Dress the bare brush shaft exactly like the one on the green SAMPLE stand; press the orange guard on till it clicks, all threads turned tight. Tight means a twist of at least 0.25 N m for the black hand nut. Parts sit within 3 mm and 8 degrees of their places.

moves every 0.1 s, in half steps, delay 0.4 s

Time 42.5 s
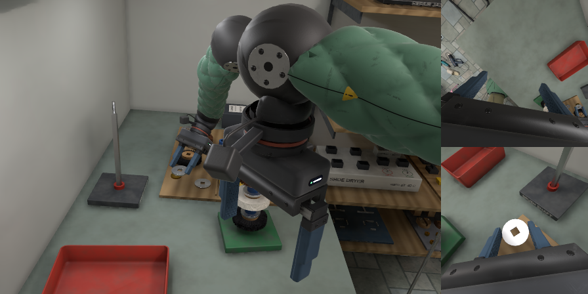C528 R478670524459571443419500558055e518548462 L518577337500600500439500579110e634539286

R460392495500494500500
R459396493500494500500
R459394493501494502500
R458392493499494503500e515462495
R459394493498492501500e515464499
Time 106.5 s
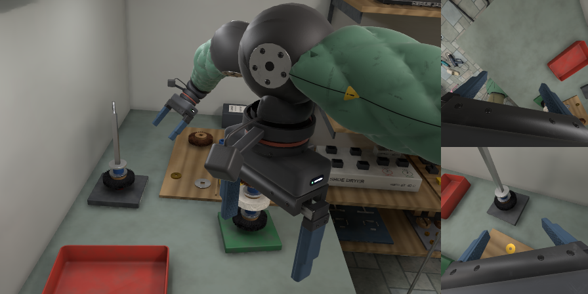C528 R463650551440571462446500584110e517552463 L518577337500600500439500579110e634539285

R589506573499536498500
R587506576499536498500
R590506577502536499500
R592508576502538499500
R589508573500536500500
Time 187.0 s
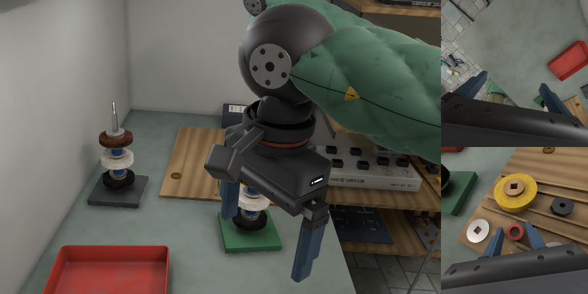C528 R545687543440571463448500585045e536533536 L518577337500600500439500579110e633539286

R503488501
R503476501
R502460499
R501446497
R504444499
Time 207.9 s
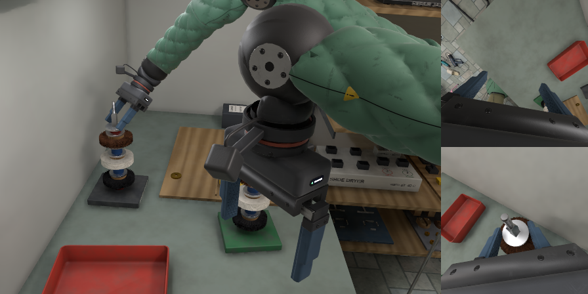C528 R429631518447571453433500574057e528517468 L518577337500600500439500579110e633539286

R543444532e510478509
R556438540500500500540e513474508
R576450542500500500540e516472509
R596474539500500500540e514476510
R604506526500498500522e507486508
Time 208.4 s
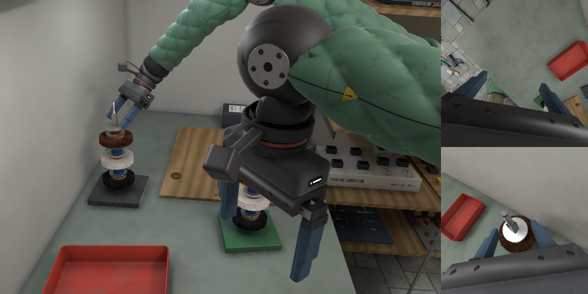C528 R432627521447571453433500574067e530512470 L518577337500600500439500579110e634538285

R603530515e500500506
R601546510e494508508
R601552505e493512511
R601552503e490514514
R603552505e489518517
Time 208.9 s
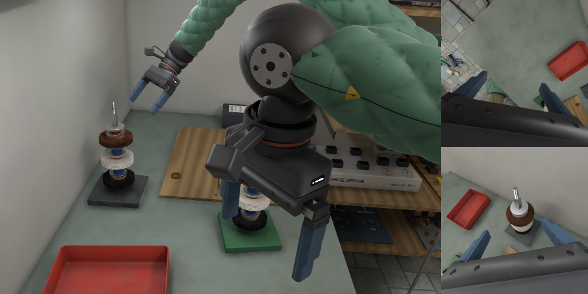C528 R451620529447571453433499574109e535503472 L518577337500600500439500579110e634539285

R601548505
R604550507
R604552507
R601552505499498498500
R601552503
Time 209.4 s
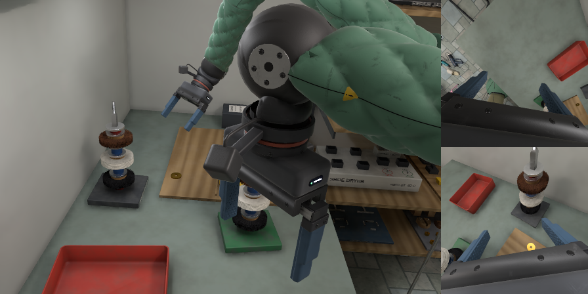C528 R478635531447571453433499574110e535503477 L518577337500600500439500579110e633539286

R601552505
R595554505e483538544
R586556504
R569558504
R552558503
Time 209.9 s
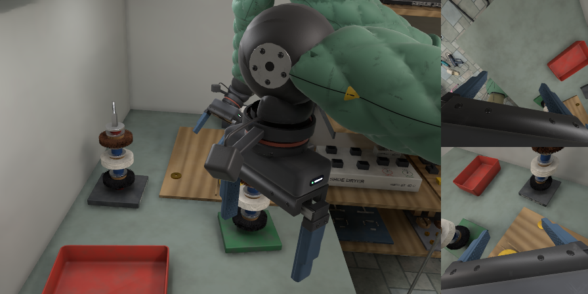C528 R501648533448571452432500574110e533508483 L518577337500600500439500579110e633539286

R532554502
R519546500
R512536498
R506522500
hold
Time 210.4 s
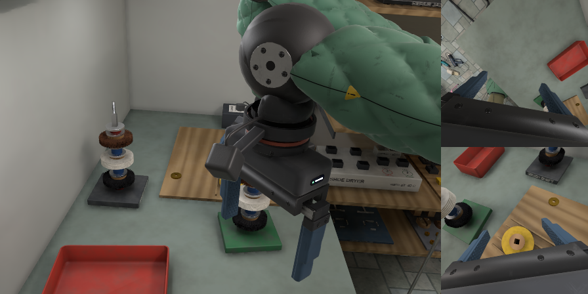C528 R521664534448571452432500574110e528520497 L518577337500600500439500579110e633539286

R503500501
hold
hold
R502516499
R504536499
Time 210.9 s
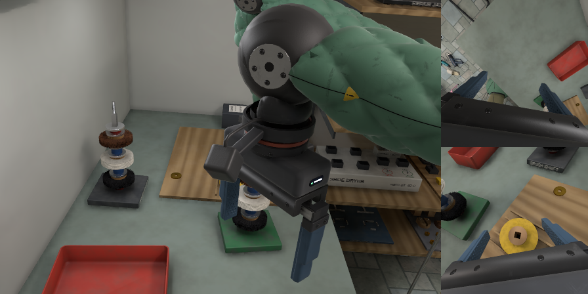C528 R523672534448571452432500574110e527525501 L518577337500600500439500579110e633539286

R504544501
R504540501
R503532501
R503524501
R504516499
R503510497
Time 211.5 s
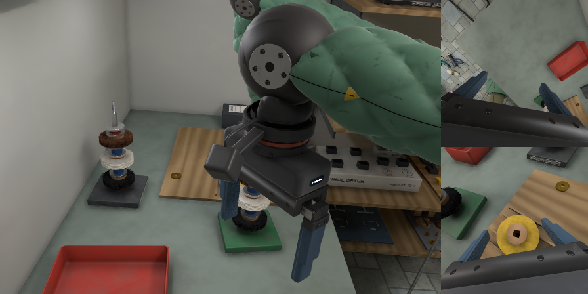C528 R523679534448571452432500574110e525531506 L518577337500600500439500579110e633539286

hold
hold
hold
R503496501500500500460
R503496501501500502460
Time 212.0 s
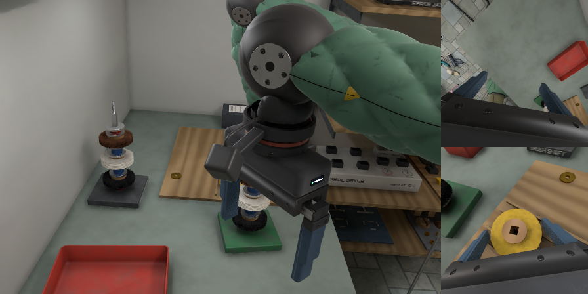C528 R523685534448571452432500573110e525535508 L518577337500600500439500579110e633539286

R504496501501500502460
R504498499500500500490
R502490499500500500490
R502476499500500500490
R504458499
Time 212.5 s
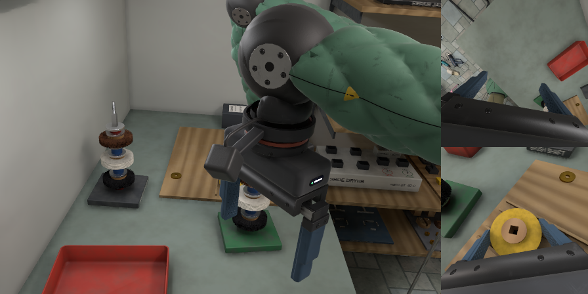C528 R523685534448571452432500574099e525535508 L518577337500600500439500579110e633539286

R504444499
R502442499
R503448501
R503464501
hold
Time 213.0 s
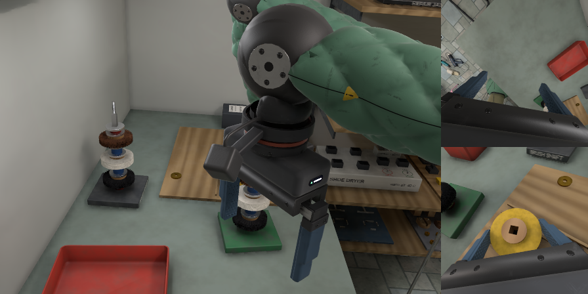C528 R523678534448571452432500574099e526529505 L518577337500600500439500579110e633539286

hold
hold
hold
R501472497
R497448499
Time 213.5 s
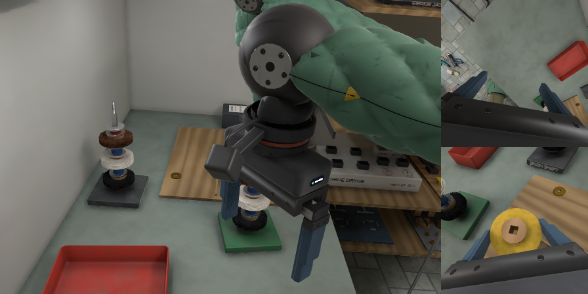C528 R523671534448571452432500574099e527525501 L518577337500600500439500579110e633539286

R488422496500502500500
R475410494500506500500
R455406492500508500500
R439408489500508500500
R426412487501508502500
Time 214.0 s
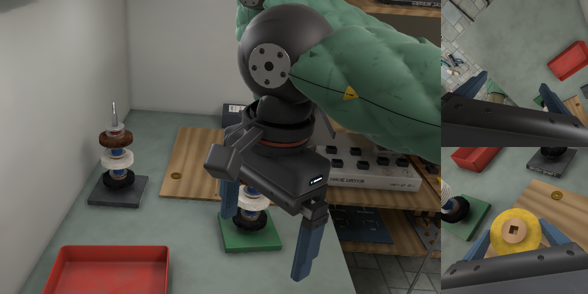C528 R522663534448571453433500574099e529518495 L518577337500600500439500579110e634539285

R417416486501510502500
R415422487498512501500
R417422486498512501500e525462445
R415420487501512502500e525466445
R417420486501512502500
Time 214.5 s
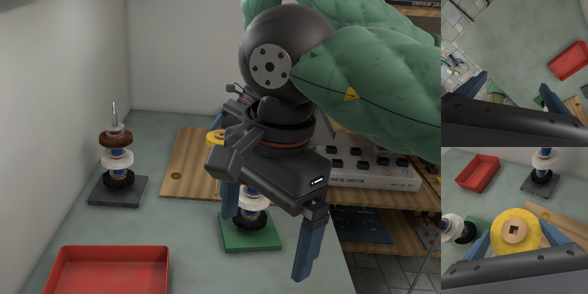C528 R505641531444571457438500579099e536502478 L518577337500600500439500579110e633539286

R417422486501512502500
R414420485500512500500
R417422486500510500500
R419422486501510502500
R417422486501512502500e508496461
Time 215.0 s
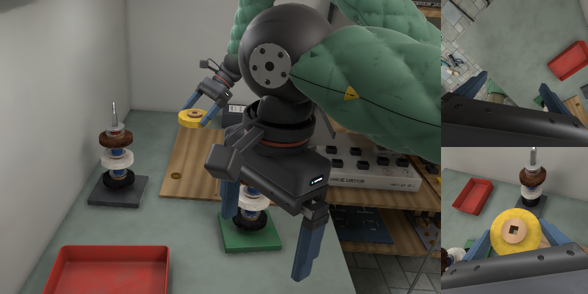C528 R485624528441571462446500584099e543493468 L518577337500600500439500579110e633539286

R417426486501512502500e503502467
R410430484501510502500e496512470
R406440484500510500500e486526473
R401456483500508500500e474536479
R404476484501508502500e466546486
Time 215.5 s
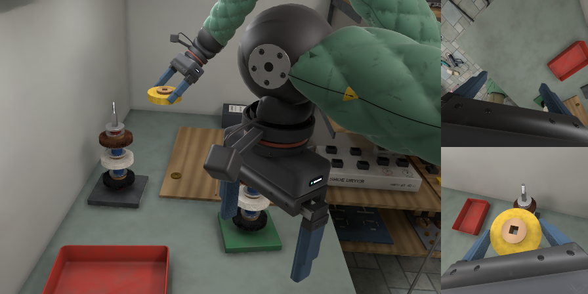C528 R460603524437571469456500590099e549487455 L518577337500600500439500579110e633538286

R415500487501506502500e460552495
R430518488501504502500e458556500
R455530492e461552503
R477536495e465546503
R495532498
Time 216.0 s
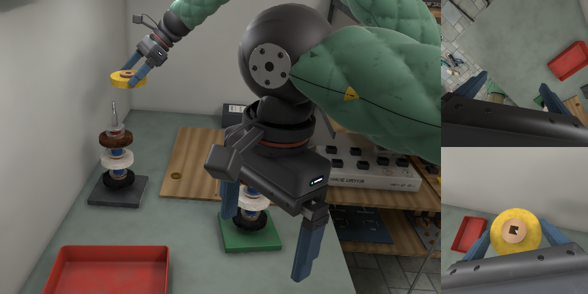C528 R438595520435571473462500592099e546491451 L518577337500600500439500579110e633539286

R504524499
hold
R504502501
hold
hold
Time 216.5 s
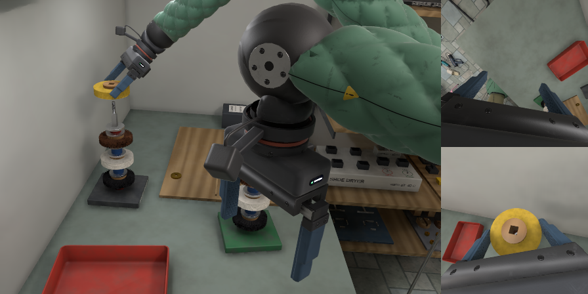C528 R428604518434571474463500593099e540500452 L518577337500600500439500579110e634538285

R504504501500502500500
R504512501
R504518499
R504522499
R504526499
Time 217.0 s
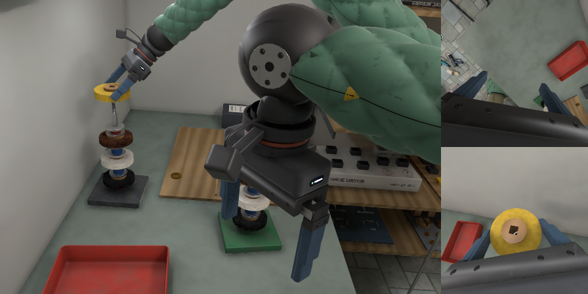C528 R428605518434571474463500593099e539501452 L518577337500600500439500579110e633538286

R504532501
R504532501e479532512
R504530501e479532512
R504530501
R504532499
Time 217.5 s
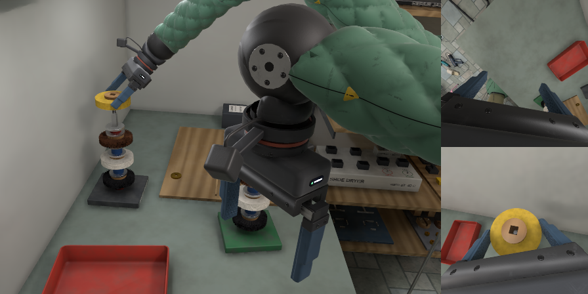C528 R428612518434571474463500593099e537504452 L518577337500600500439500579110e633538286

R504532499
R504534499
R504528499
R504518501
R504504501
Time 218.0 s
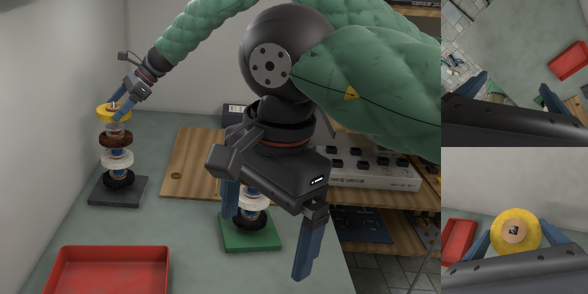C528 R428621518434571475464500593099e534508454 L518577337500600500439500579110e633538286

hold
hold
hold
R503498501500500500511
hold
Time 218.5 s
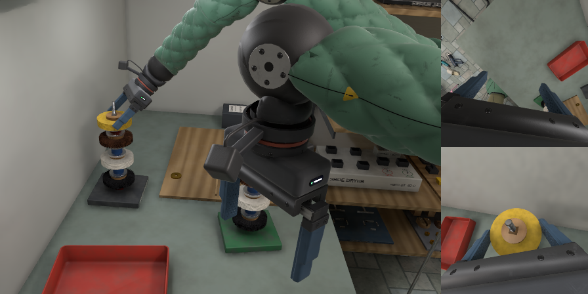C528 R428627518434571474463500593099e532512455 L518577337500600500439500579110e634538285

hold
R504494499
R506490500
R518478504
R536462511
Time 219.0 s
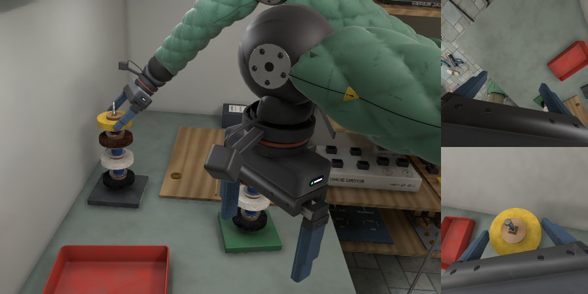C528 R428627518434571474464500593110e532512455 L518577337500600500439500579110e633538286

R553444520e518470502
R570438525500498500460e523460507
R587452531498486501460
R603474534499474503460
R609504539501466502500
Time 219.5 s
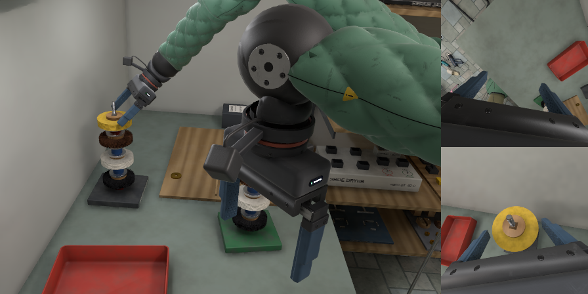C528 R434621521434571475464500593110e535506455 L518577337500600500439500579110e634538285

R603524536501464502481e489506561
R596536535499462503500e482516572
R595538531499460503500e480524572
R592538528499458503500
R589536526499458503500
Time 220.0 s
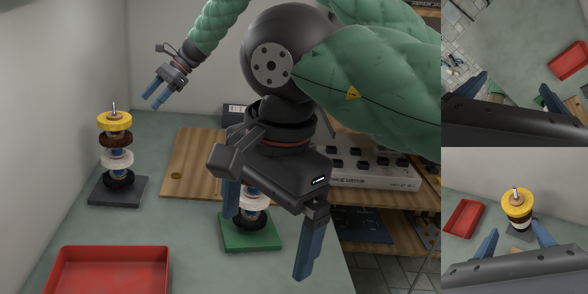C528 R456616528439570463447499585070e539498462 L518577337500600500439500579110e633539286

R583534526499460503500
R583534526499460503500
R579534526497460503500e480540558
R579532526497462503500e482540557
R579532528499462503500e482542551
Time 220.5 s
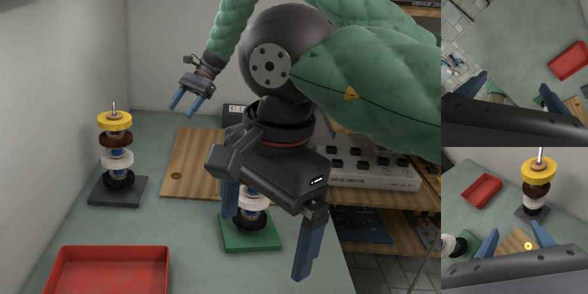C528 R479626536453568444422498562068e537501479 L518577337500600500439500579110e633539286

R581532527499460503500e481544544
R579532526499460503500e483546544
R576532525496460501500
R579532526496460501500
R581532527498460501500
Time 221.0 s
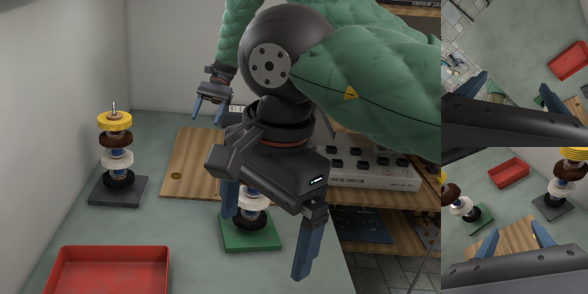C528 R500637544476566429404496529068e532511496 L518577337500600500439500579110e633539285

R584534528498460501500e486546534
R586536530496460501500e489544536
R586536530496462501500e490544533
R591538530498462501500e489548529
R591544530498462501500e489548529
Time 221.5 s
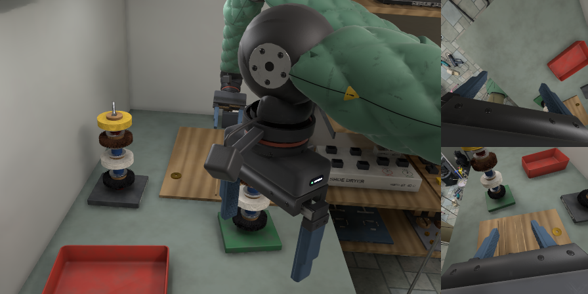C528 R520646550501564423400495494068e530520505 L518577337500600500439500579110e633539285

R587550531498462501500e488554532
R575556527498468501500e490554533
R560558522498474501500
R541554514498480501500
R526548508500486500500
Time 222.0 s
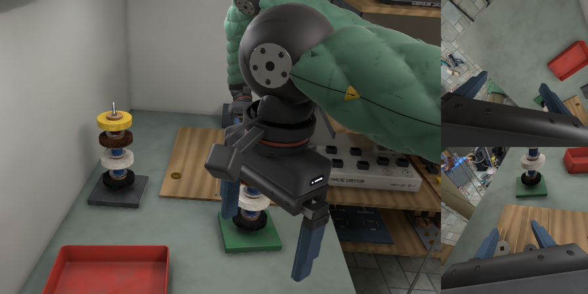C528 R542657558526561425408493462068e528530514 L518577337500600500439500579110e633539285

R514538504
R507526502
R504512501
hold
hold
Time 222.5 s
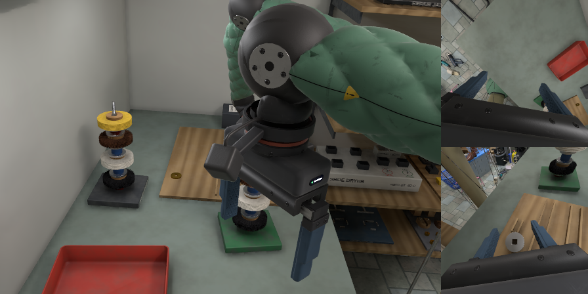C528 R551671562537560429415492448068e527540520 L518577337500600500439500579110e634539285

R502496499
R503500501
R506516504
R511532509e503530528
R509540508497500499500e505534534
R505540502
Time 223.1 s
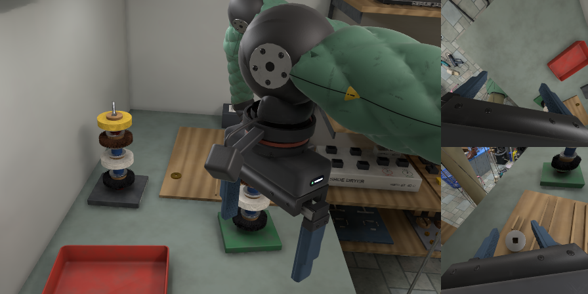C528 R551673562537561430415492448068e527542521 L518577337500600500439500579110e633539285

R502536499
R504528499
R504518499
R502510499
hold
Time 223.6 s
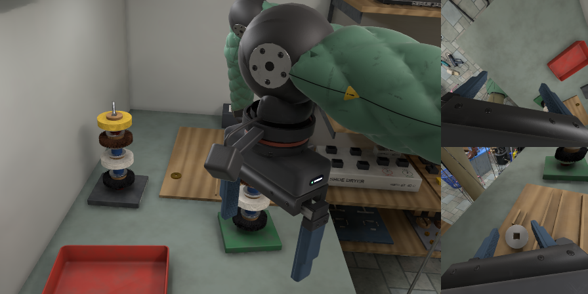C528 R552682563538559429415492448068e528548528 L518577338500600500439500579110e633539285

R503500501
hold
R502496499500500500460
R502496499500500500460
R502496499500500500460
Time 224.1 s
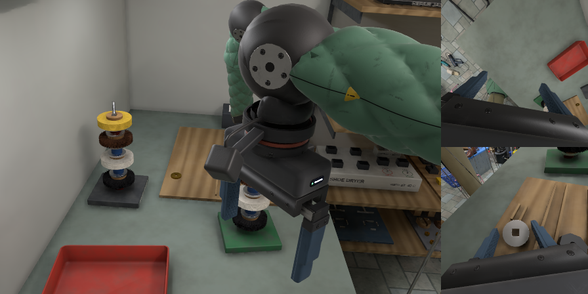C528 R552687563537560429415492448068e528551529 L518577337500600500439500579110e634539285

R504496501500500500460
R504496501500500500490
R504496499500500500490
R502490499501500502490
R502476499
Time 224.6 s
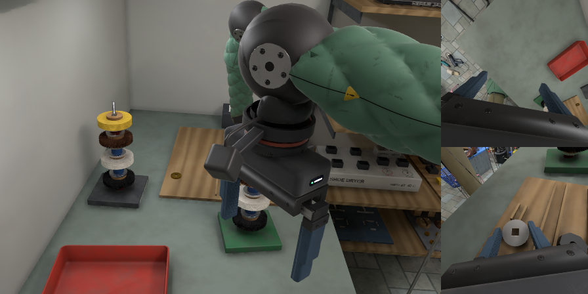C528 R552687563538560429415492449055e528551529 L518577337500600500439500579110e633539285

R502460499
R502444499e497474478
R504442501e497474480
R504448501e498478482
R502466499
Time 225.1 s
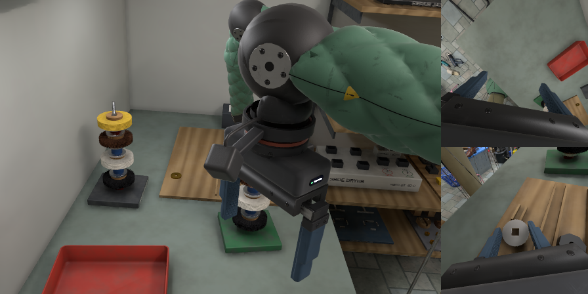C528 R552685563537560429415492449055e527549528 L518577337500600500439500579110e634539285

R502484499
R502494499
hold
hold
R501472497500502500500
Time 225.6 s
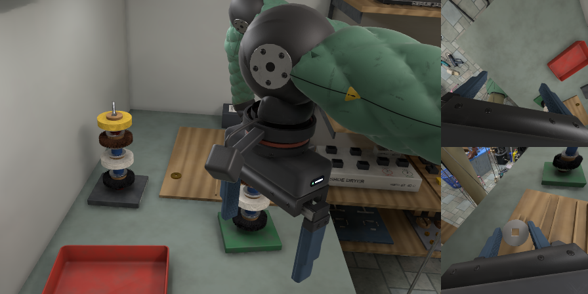C528 R552673563537560429415492448055e527542523 L518577337500600500439500579110e633539285

R494448496500506500500
R480424490500516500500
R465414485502524499500e503452467
R443410477502532499500e506446462
R427418472502536499500e506452462
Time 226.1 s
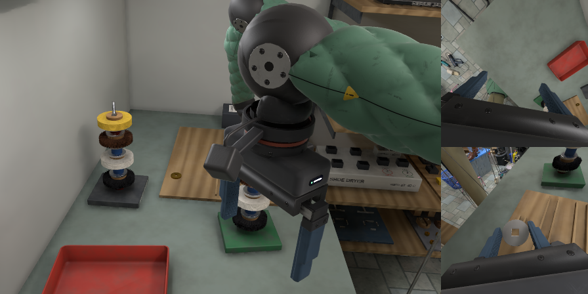C528 R552670563537560429414492449055e527539520 L518577338500600500439500579110e634539285

R417430469502538499500e506458462
R417440469502538499500
R419446469502538499500
R419446469502540499500
R424448469503540501500
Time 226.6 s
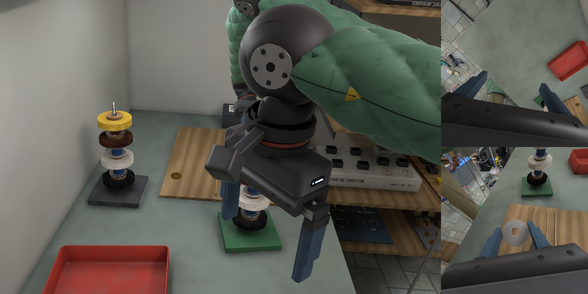C528 R538650558518562423404494472055e529525510 L518577337500600500439500579110e633539285

R427450472503538501500e510462463
R427450472502540499500
R428452474502540499500
R428452474502540499500
R430454473501538497500
